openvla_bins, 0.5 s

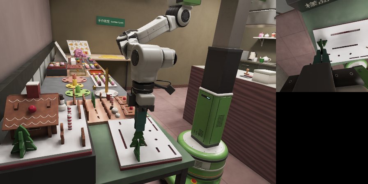R 5 113 560, -7 95 31, -30 -31 90, 7. Base. Camera 404, 7 -95 -31

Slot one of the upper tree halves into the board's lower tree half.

127 137 131 128 128 128 21 128 128 128
